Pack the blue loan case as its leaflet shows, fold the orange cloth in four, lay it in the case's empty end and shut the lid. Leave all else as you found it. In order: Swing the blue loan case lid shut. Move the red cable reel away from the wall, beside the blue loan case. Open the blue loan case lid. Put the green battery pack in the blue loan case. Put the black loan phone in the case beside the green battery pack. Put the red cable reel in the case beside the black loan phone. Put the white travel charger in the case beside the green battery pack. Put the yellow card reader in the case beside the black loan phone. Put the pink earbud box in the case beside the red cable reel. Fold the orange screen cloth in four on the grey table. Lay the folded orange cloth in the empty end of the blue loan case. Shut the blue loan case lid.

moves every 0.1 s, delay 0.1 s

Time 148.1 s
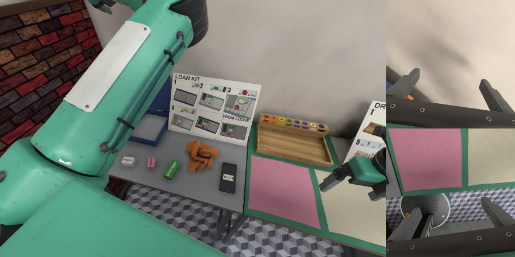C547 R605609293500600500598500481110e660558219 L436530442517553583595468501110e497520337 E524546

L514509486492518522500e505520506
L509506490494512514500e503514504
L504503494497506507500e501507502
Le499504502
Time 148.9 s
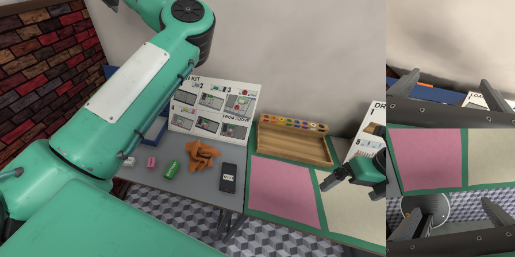C547 R605609293500600500598500481110e660558219 L442534437518568571598496479110e498526338 E524546

L489497507505502506500e496501503
L479495515509503512500e492500505
L468492522513504519500e488501508
L460490524515505525500e486501509
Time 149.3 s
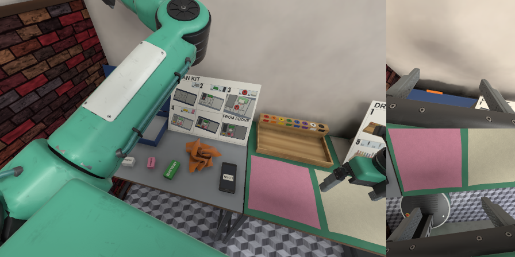C547 R605609293500600500598500481110e660558219 L436532441512563577596511476110e496526339 E524546

L457488524515504528500e485501509
L459487520513502526500e486501508
L466489514510501522500e489503507
L477492508507500515500e493503505
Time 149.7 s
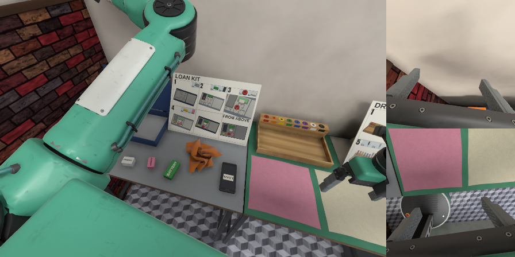C547 R605609293500600500598500481110e660558219 L420528451495549587583551477110e490526343 E524546

L488496503e497502502
L496498500501500502500e498500501
hold
hold
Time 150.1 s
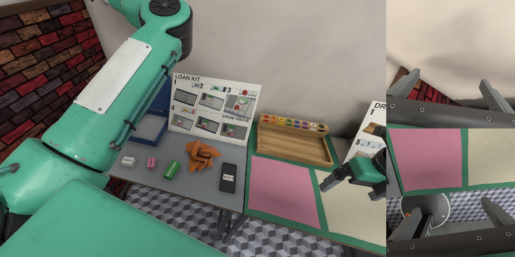C547 R605609293500600500598500481110e660558219 L415527453490544589577560479110e488525344 E524546

hold
Le500516505
Le496535513
Le492546516
L499501500e487548516
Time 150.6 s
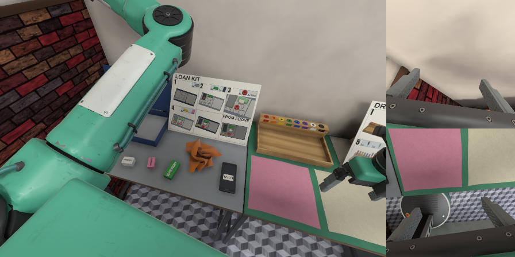C547 R605609293500600500598500481110e660558219 L416526453490544589577560479110e487537348 E524546

Le484547514
Le479545513
Le474543513
L498500499e470541510
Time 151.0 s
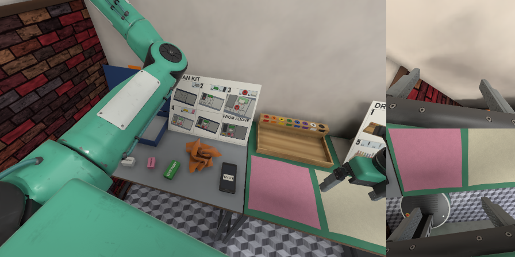C547 R605609293500600500598500481110e660559219 L416527452490544589577560479110e478556354 E524546

Le465538509
Le462535507
Le460532505
Le456528503
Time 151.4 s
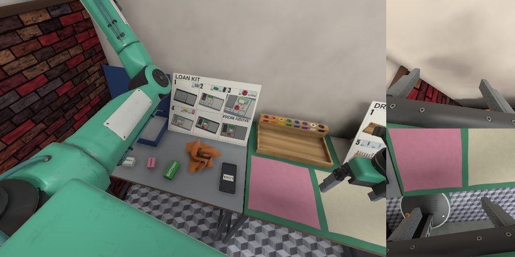C547 R605609293500600500598500481110e660559219 L416527453490544589577560479110e463571356 E524546

Le455524501
L498499498e455519499
Le453515497
L498499499e459509497
